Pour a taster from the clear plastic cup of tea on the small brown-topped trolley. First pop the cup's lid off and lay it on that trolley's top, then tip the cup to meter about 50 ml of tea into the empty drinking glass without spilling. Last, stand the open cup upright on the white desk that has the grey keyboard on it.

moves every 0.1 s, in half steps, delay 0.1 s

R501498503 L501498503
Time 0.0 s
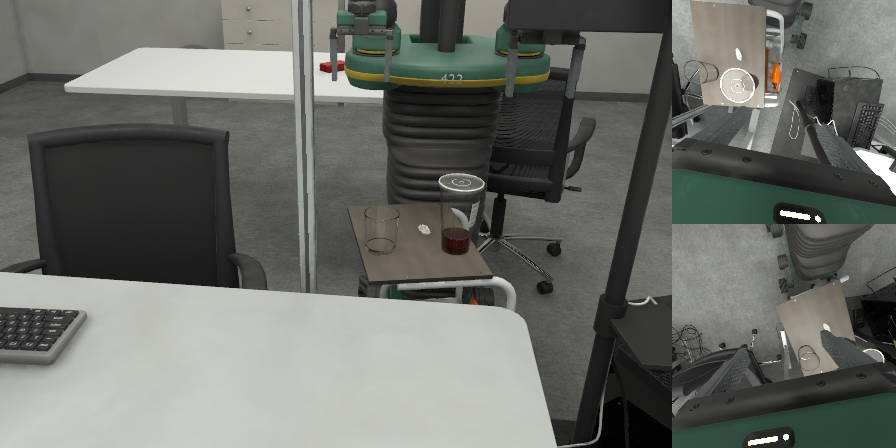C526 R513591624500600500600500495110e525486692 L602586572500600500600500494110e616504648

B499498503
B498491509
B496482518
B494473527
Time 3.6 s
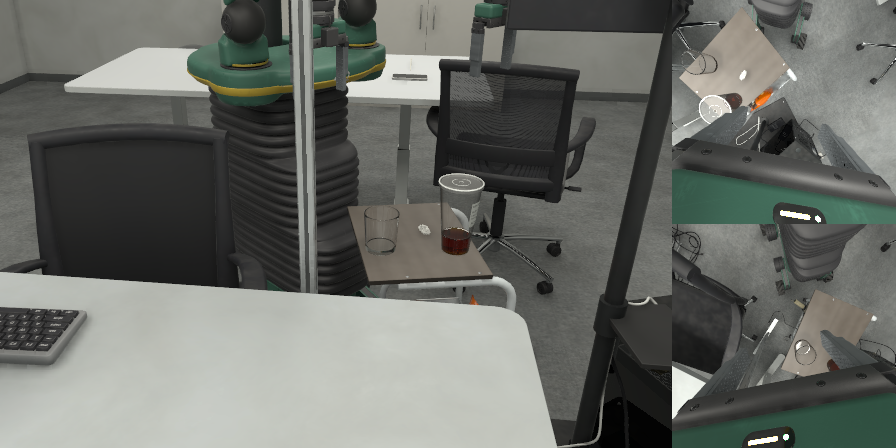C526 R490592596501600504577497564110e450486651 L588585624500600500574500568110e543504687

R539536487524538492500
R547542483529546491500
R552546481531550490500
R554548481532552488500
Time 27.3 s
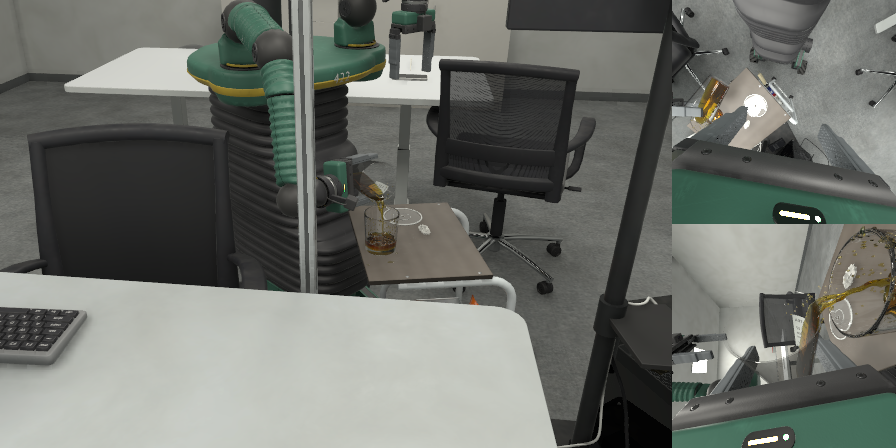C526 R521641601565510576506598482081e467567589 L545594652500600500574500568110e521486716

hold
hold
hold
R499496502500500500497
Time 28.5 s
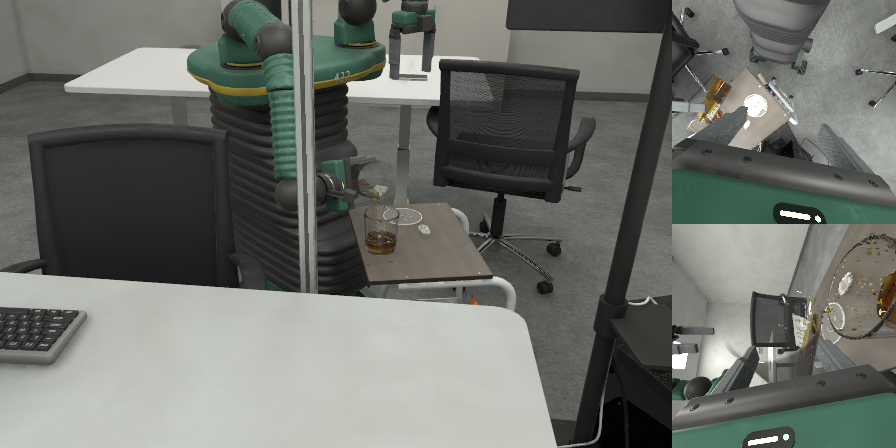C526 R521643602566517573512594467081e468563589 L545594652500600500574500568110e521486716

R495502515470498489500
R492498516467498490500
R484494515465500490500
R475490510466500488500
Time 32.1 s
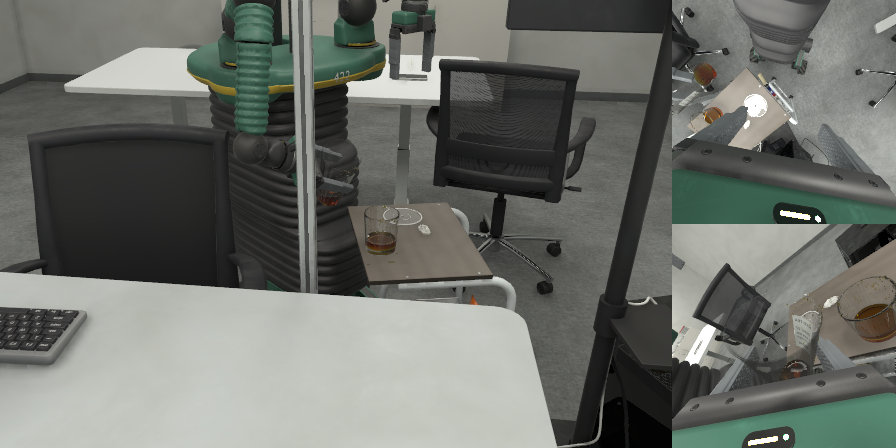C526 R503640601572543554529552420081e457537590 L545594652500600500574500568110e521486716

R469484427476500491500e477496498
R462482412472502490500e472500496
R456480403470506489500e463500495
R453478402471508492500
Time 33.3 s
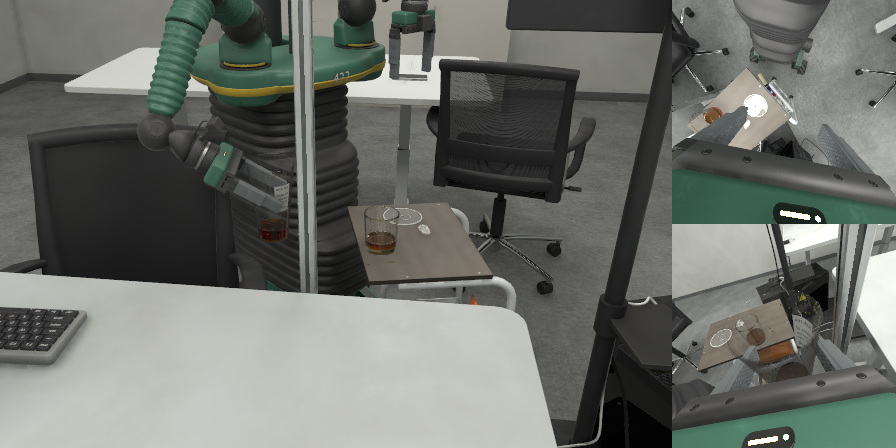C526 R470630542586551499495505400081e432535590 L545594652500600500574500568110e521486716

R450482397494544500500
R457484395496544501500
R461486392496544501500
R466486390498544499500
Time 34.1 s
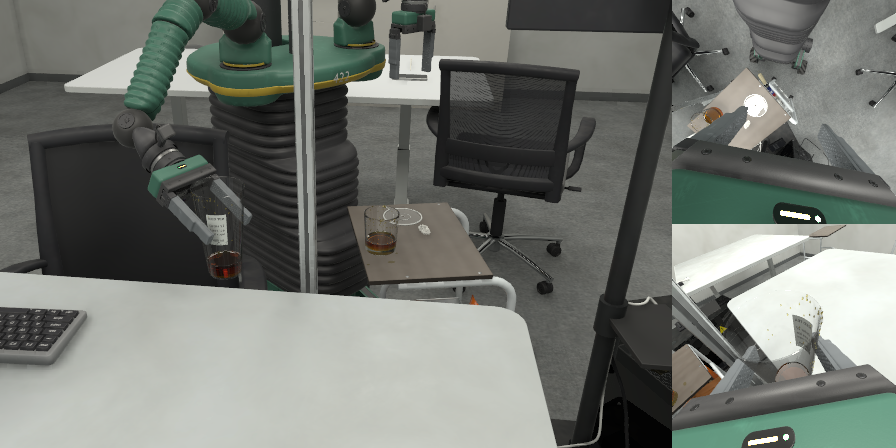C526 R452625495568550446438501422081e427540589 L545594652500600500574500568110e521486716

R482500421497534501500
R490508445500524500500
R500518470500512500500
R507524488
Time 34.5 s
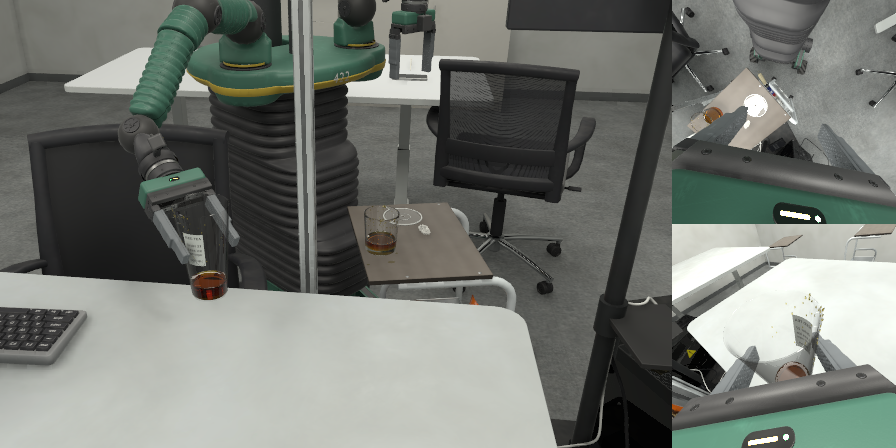C526 R448626479555550433423501437081e428546587 L545594652500600500574500568110e521486716

R510526495
R510526497
R507520498e511532493
R505514498e510526497
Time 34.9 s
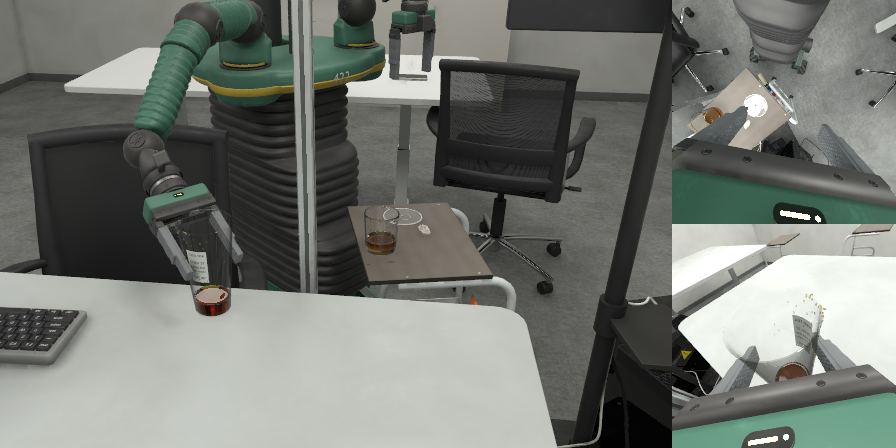C526 R450633477555550433422500437081e429553586 L545594652500600500574500568110e521486716

R504508499
R501502503
R499502504
hold
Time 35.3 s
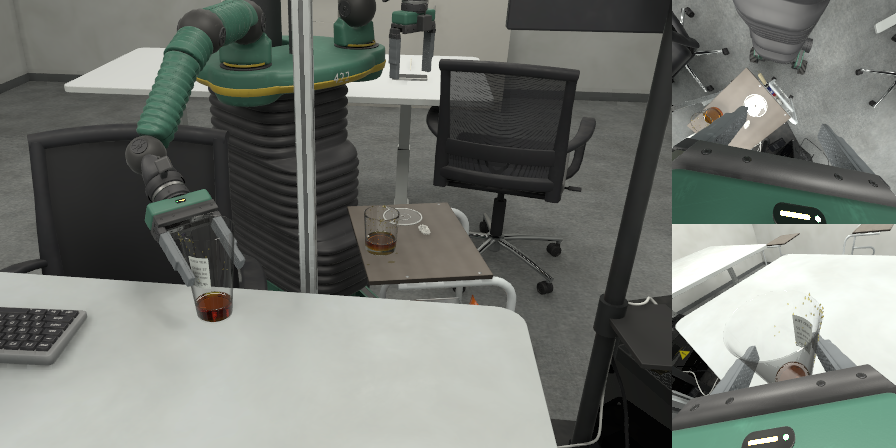C526 R450634476555550433422500437081e430556585 L545594652500600500574500568110e521486716

hold
R499502502500500500529
hold
hold
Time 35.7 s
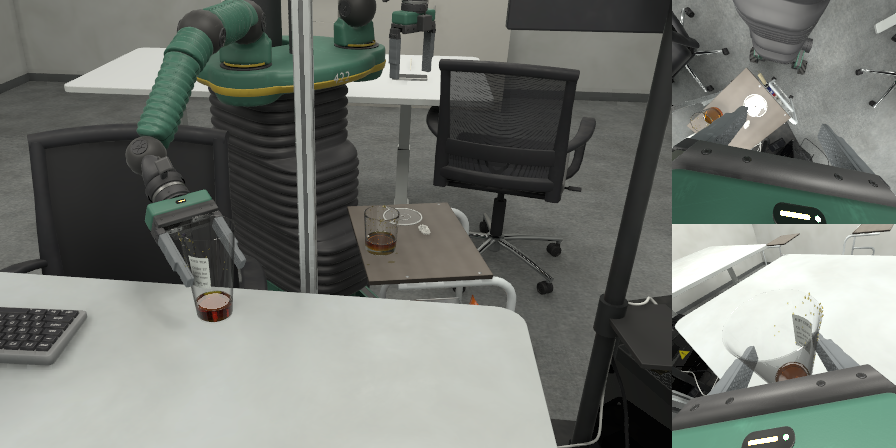C526 R450635476554550433422500437092e430557585 L545594652500600500574500568110e521486716

hold
R500494506
R497492509
R490490516
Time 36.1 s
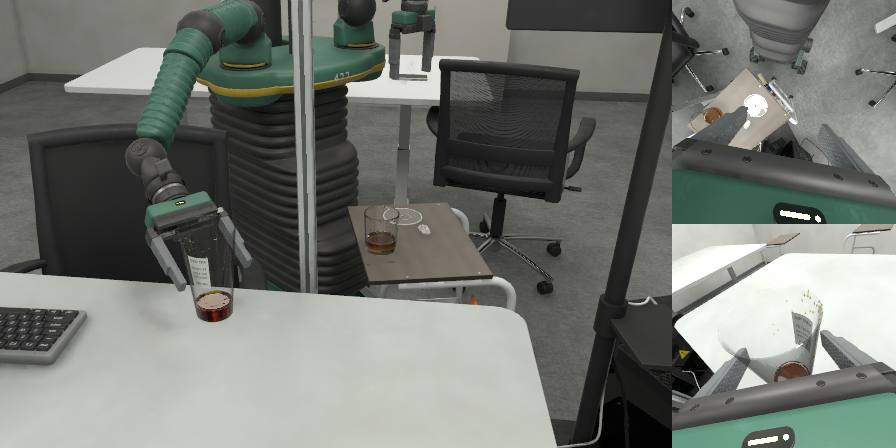C526 R450635476555550433422500437110e430557585 L545594652500600500574500568110e521486716

R481490529
R470488540
R459482553
R451480563
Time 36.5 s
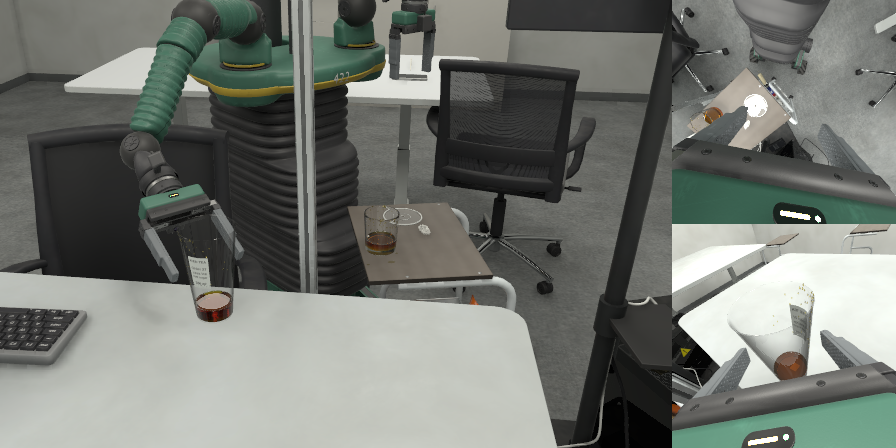C526 R445634482554550432422500437110e427551586 L545594652500600500574500568110e521486716

R450480567
R451480565502500501500
R456482556
R467486545e488478510
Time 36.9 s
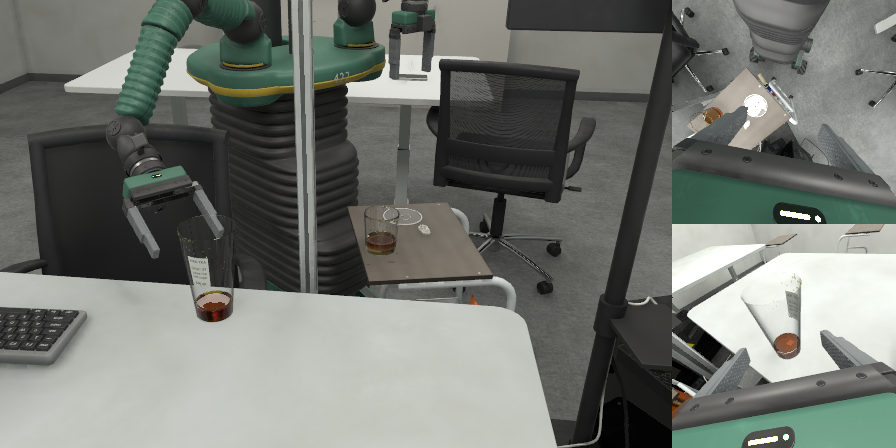C526 R434630496554550432422500438110e422539590 L545594652500600500574500568110e521486716

R478490532e494490504
R489494519
R494494511
hold
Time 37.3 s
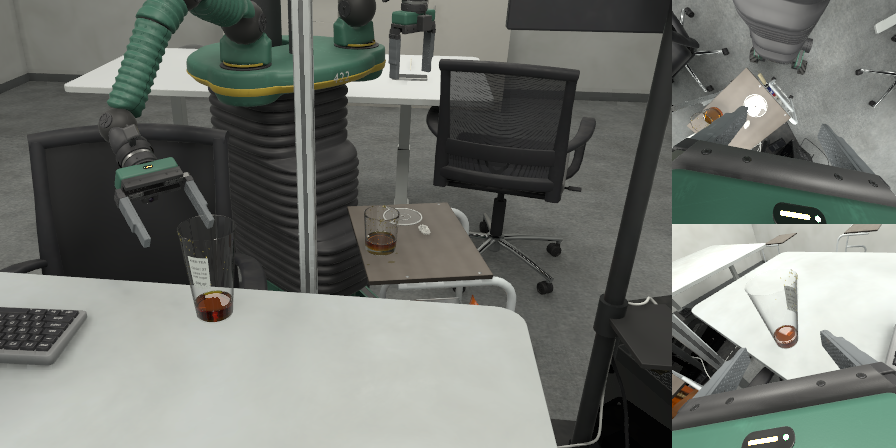C526 R430629501554550432422500438110e420535592 L545594652500600500574500568110e521486716

R499496502
hold
hold
hold
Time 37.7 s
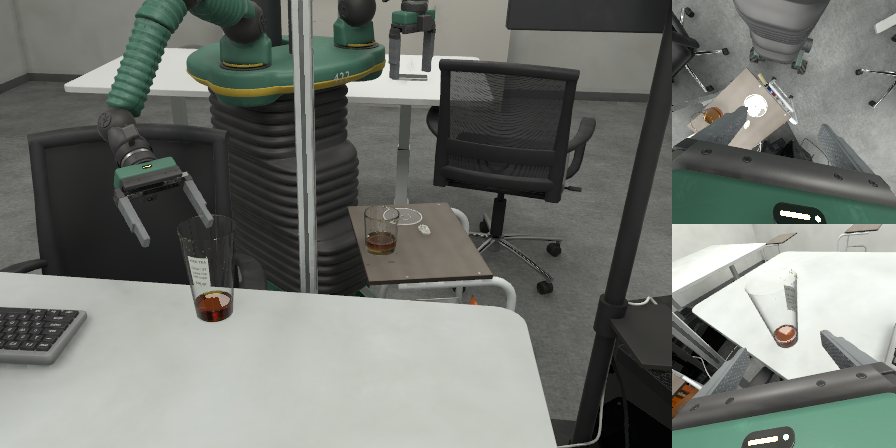C526 R430629501554550433422500437110e419535592 L545594652500600500574500568110e521486716

hold
hold
hold
hold
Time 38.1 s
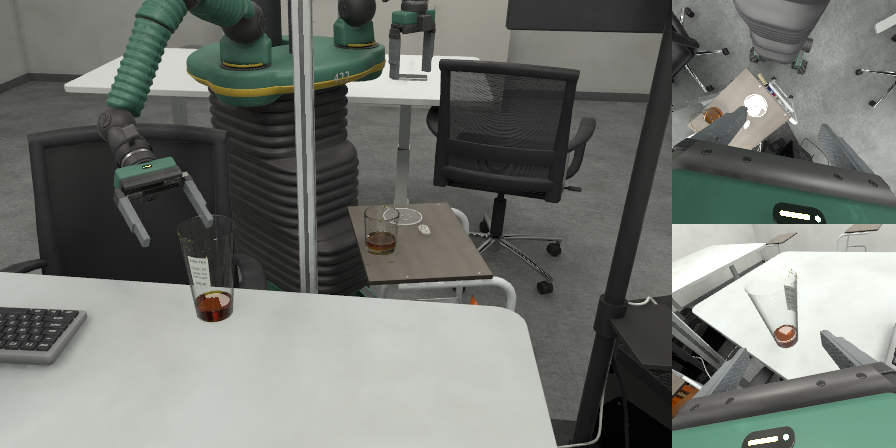C526 R430629501554550433422500437110e419535592 L545594652500600500574500568110e521486716

hold
hold
hold
hold
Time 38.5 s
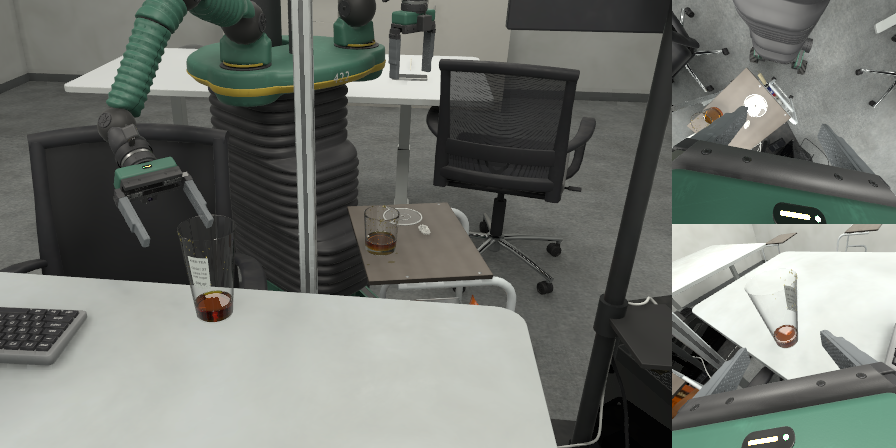C526 R430629501554550433422500437110e419535592 L545594652500600500574500568110e521486716

hold
hold
hold
hold
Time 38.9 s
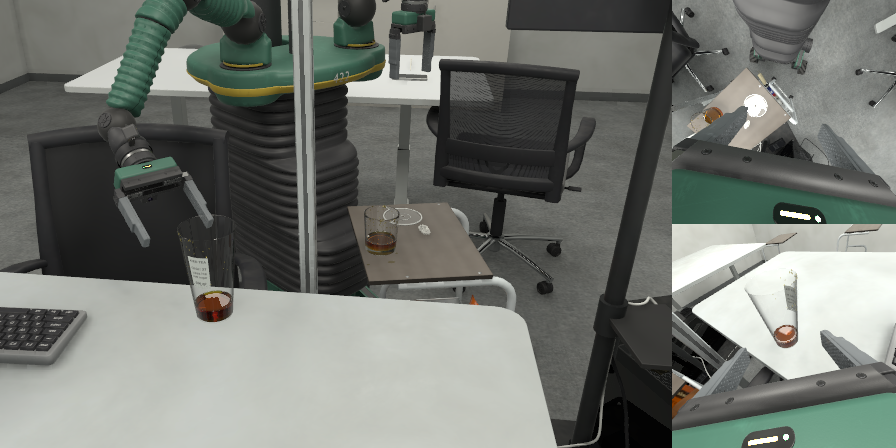C526 R430629501554550433422500437110e419535592 L545594652500600500574500568110e521486716

done
